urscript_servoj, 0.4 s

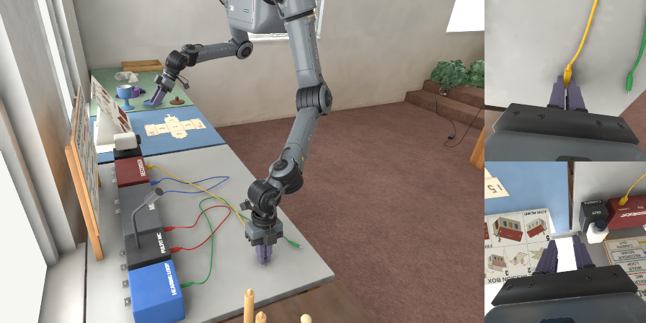R joints -30 26 1 125 -24 -55 40, 376 -281 238, 57 5 -82, -9 100 0, 33. L joints -16 12 36 73 -31 -61 86, 224 538 17, -1 9 -100, -100 -3 1, 10. Torso joints 653. Base. Camera 546 1112 699, -35 -80 -49, -92 39 2
servoj([-0.5169, 0.4524, 0.0090, 2.1787, -0.4255, -0.9537, 0.6951]) # right
rq_move(166) # right
servoj([-0.2750, 0.2093, 0.6315, 1.2789, -0.5338, -1.0667, 1.5040]) # left
rq_move(229) # left
set_torso([0.653])
set_base([0.000, 0.000, 0.0000])

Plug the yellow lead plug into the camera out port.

servoj([-0.5197, 0.4215, -0.0265, 2.1533, -0.4237, -0.8771, 0.6905]) # right
rq_move(153) # right
servoj([-0.2863, 0.1435, 0.7360, 1.4353, -0.6594, -1.1712, 1.5221]) # left
rq_move(255) # left
